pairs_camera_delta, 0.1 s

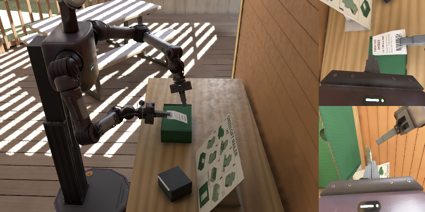R 45 45 1699, 100 6 3, 7 -82 -56, 0. L 136 -9 1726, 21 97 8, -96 19 22, 0. Base. Camera 1950, -2 -83 -56

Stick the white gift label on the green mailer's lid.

R: position x=+5 y=-27 z=+39 rotation rx=+0.1 ry=+2.2 rz=+2.4 | L: position x=+0 y=+0 z=+0 | base forward=+0 left=+0 turn_left=+0.0
